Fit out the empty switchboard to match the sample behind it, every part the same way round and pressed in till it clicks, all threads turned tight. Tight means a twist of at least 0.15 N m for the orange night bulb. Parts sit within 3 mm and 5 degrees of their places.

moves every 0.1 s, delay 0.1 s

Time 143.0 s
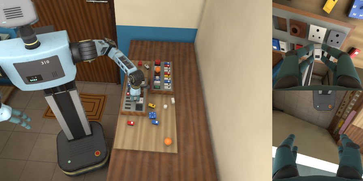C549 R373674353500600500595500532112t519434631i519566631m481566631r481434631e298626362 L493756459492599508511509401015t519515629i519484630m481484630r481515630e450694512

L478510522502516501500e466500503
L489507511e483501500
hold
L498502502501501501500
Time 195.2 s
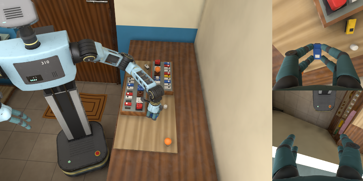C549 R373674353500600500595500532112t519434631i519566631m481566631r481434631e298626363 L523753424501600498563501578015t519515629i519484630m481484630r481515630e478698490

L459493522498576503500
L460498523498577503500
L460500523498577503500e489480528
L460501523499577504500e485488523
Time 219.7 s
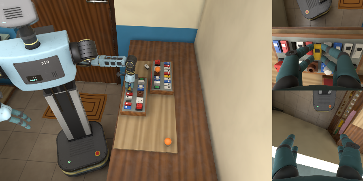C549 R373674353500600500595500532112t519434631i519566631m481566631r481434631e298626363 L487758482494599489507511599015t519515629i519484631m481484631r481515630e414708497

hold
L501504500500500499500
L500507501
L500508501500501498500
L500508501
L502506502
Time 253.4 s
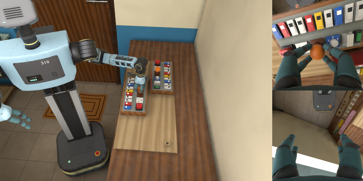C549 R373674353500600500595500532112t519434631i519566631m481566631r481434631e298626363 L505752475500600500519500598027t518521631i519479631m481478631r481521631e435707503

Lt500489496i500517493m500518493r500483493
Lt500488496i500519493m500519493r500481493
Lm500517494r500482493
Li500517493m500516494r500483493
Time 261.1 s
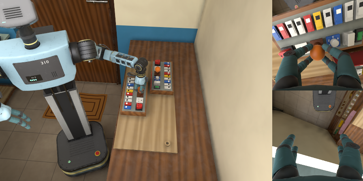C549 R373674353500600500595500532112t519434631i519566631m481566631r481434631e298626363 L505753475500600500542500591021t519518630i519481630m481481630r481518630e437702508

L500504500500582500500t500490497i500517494m500516494r500483494e501497503
L499504500500583500500e500501500
L499504501500583500500e501499500
L500504501500583501500e501498501
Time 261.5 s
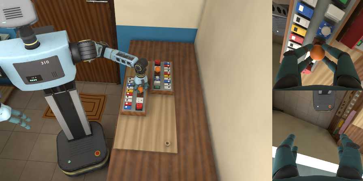C549 R373674353500600500595500532112t519434631i519566631m481566631r481434631e298626363 L505753474500600500597500524020t519518630i519481630m481482630r481518630e438699510

L500504501500582500500e501498501
L500504501500582500500e500500500
L500504501500582500500e499501499
L500504501500583500500e498502498
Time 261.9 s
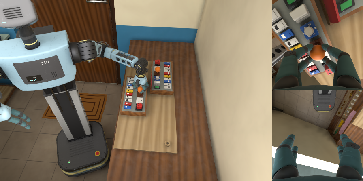C549 R373674353500600500595500532112t519434631i519566631m481566631r481434631e298626363 L505753474500600500580500440020t519518630i519481630m481482630r481518630e438698511

L500504501500583500500e498502498
L500504501500583500500e498502499
L500504501500582500500e499501500
L500504501500582500500e499500500
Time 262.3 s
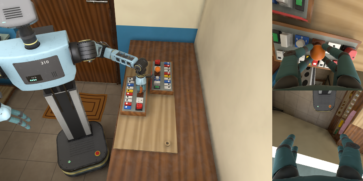C549 R373674353500600500595500532112t519434631i519566631m481566631r481434631e298626363 L505753474500600501503501400020t519518630i519481630m481482630r481518630e438698510

L500504501500582500500e499500500
L500504501500583500500e499501499
L500504501500583500500e499502498
L500504501500583500500e502494504
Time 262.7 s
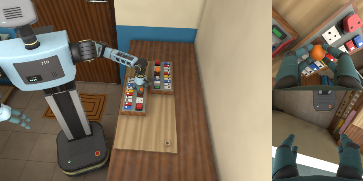C549 R373674353500600500595500532112t519434631i519566631m481566631r481434631e298626363 L505753475501600500424501434020t519518630i519481630m481482630r481518630e438698510

L500504501500578500500e505489507
L500504500500558501500e505490507
Le503495503
hold
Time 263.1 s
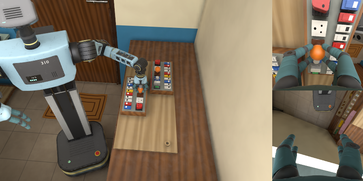C549 R373674353500600500595500532112t519434631i519566631m481566631r481434631e298626363 L505753475501600500400501505020t519518630i519481630m481482630r481518630e439696512

hold
L500504500500502500500
hold
hold
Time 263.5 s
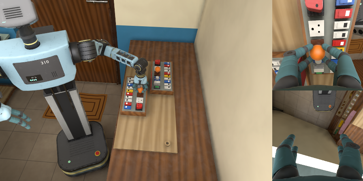C549 R373674353500600500595500532112t519434631i519566631m481566631r481434631e298626363 L505753475500600500401500513020t519518630i519481630m481482630r481518630e439695512

L500503500t499493498i500513496m500512496r500488496
L500502500t500498499i500504499m500504499r500496499
L500501500t500501500i500499500m500499500r500501500
L500501500500496500500t500503500i500497500m500497500r500503500
L500501500500475500500t500504500i500495500m500495500r500504500
L500501500500451500500i500496500m500496500e491521485
L500501500500433500500t500502500
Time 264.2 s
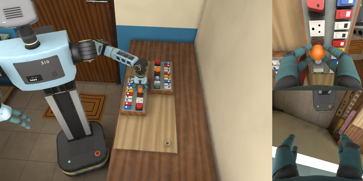C549 R373674353500600500595500532112t519434631i519566631m481566631r481434631e298626363 L505753475500600500400500507027t519521630i519478630m481479630r481521630e439696512

L500501500500424500500t500502500r500502500e488533472
L499501500500420500500r500502500e491526477
L499501500500419500500t500502500m500499500e494516485
L499501500501418500500t499502501i500499501m500498501e498507493
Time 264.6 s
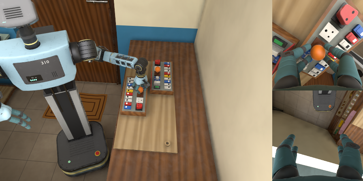C549 R373674353500600500595500532112t519434631i519566631m481566631r481434631e298626363 L506753475500600500431500428032t519524630i519476630m481476630r481524631e435706504

L499501501501418500500r500501501e500503497
L500501500500418500500i500499501e501500501
L500501500500419500500r500501500e501499501
L500501500500419500500r500501500e501500500
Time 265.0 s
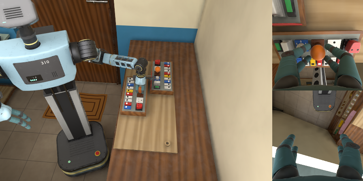C549 R373674353500600500595500532112t519434631i519566631m481566631r481434631e298626363 L505753475500600500513500401035t519526631i519475631m481474631r481525631e435707503

L499501500500418500500e500501498
L499501501500418500500e500499501
L499500501500418500500e500499501
L500500501500418500500e501500500
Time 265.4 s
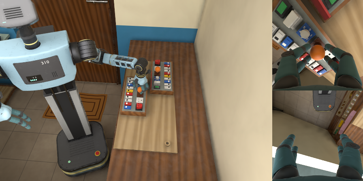C549 R373674353500600500595500532112t519434631i519566631m481566631r481434631e298626363 L505753475500600500585500447035t518526631i519474631m481474631r481526631e435707503

L500501500500418500500e501502498
L500501500500419501500e501500499
L500501500500419501500e501499500
L500501500500419501500e501499501
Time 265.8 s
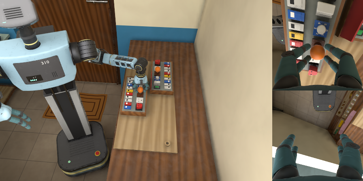C549 R373674353500600500595500532112t519434631i519566631m481566631r481434631e298626363 L505753475500600500598500522035t518526631i519474631m481474631r481526631e435707503

L500501500500418500500t500495500i500505500m500505500r500495500e500500501
L499501500500418500500e499500500
L499501501500422500500t500495500i500505500m500505500r500495500e499501499
L500501501500443500500t500498499i500503499r500497499e500499501
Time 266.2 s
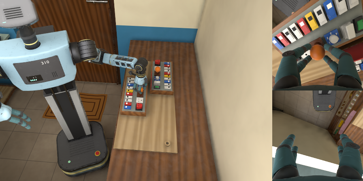C549 R373674353500600500595500532112t519434631i519566631m481566631r481434631e298626363 L505753475500600500545500589029t518522631i519477631m481477631r481523631e435707503

L500502500500470500500t500493498i500510497m500509497r500490497e502495505
L500503500500508500500t500489496i500517494m500517494r500484494
L500504500500540500500t500488496i500519493m500519493r500482494e506483516
L500504501500561500500r500483493e509478519
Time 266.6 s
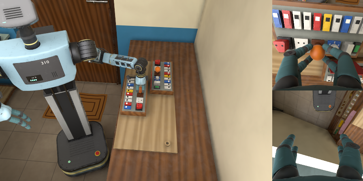C549 R373674353500600500595500532112t519434631i519566631m481566631r481434631e298626363 L505753475500600500503500600022t519519630i519481630m481481630r481519630e435706504

L500504501500571500500r500483494e508481516
L500504501500575501500e506485512
L500504501500577501500e503492506
L500504501500577500500e502495503
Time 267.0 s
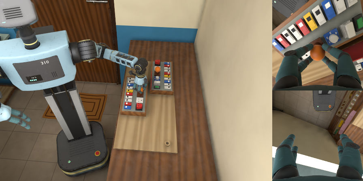C549 R373674353500600500595500532112t519434631i519566631m481566631r481434631e298626363 L505753475500600500566500575020t519518630i519482630m481482630r481518630e438699509

L500504501500577500500e501497502
L500504501500577500500e500500501
L500504501500577500500e499503498
L500504501500577500500e498503498
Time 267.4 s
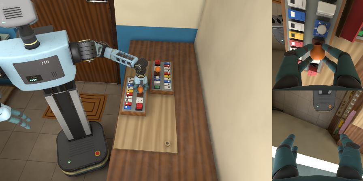C549 R373674353500600500595500532112t519434631i519566631m481566631r481434631e298626363 L505753475500600500600500502020t519518630i519482630m481482630r481518630e438698510

L500504501500577500500e499500500
L500504501500577500500e500499501
L500504501500577500500e500500500
L500504500500577500500e498503498
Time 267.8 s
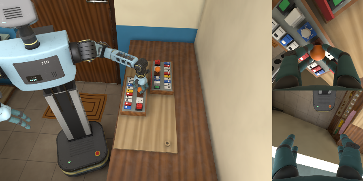C549 R373674353500600500595500532112t519434631i519566631m481566631r481434631e298626363 L505753475500600500569500428020t519518630i519482630m481482630r481518630e438698510

L500504500500577500500e498503498
L500504500500577500500e499500500
L500504501500577500500e499501499
L500504501500577500500e499501499
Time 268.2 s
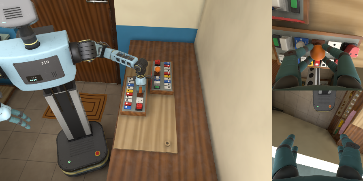C549 R373674353500600500595500532112t519434631i519566631m481566631r481434631e298626363 L505753475500600501483501401020t519518630i519482630m481482630r481518630e438698510

L500504501500573500500e498504497
L500504500500554500500e498504497
L500504500500532500500e498503497
hold
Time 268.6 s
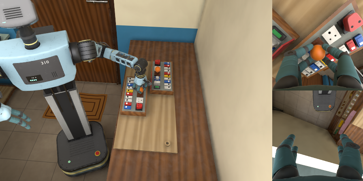C549 R373674353500600500595500532112t519434631i519566631m481566631r481434631e298626363 L505754475501600501426501433020t519518630i519482630m481483630r481518630e438699510

hold
hold
hold
L500503500500506501500
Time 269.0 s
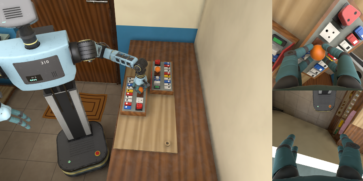C549 R373674353500600500595500532112t519434631i519566631m481566631r481434631e298626363 L505754475501600501419501442020t520518630i519482630m481483630r481518630e437699510

L500503500500510501500
L500503500500510500500
hold
L500503500500504500500i501518493m501515494r501484494
